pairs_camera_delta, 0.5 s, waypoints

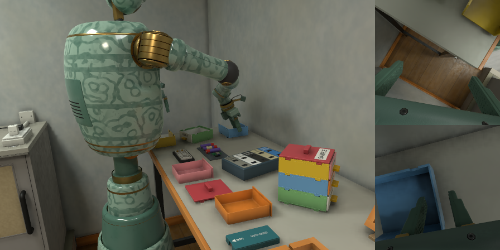R 253 17 1470, 42 84 35, 30 23 -93, 37. L -163 -72 1644, 26 97 -2, -81 20 -55, 110. Base. Camera 454, -6 -97 -25

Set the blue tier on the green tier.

R: position x=+2 y=+8 z=+3 rotation rx=+0.1 ry=+0.0 rz=-0.1 | L: position x=+0 y=+0 z=+0
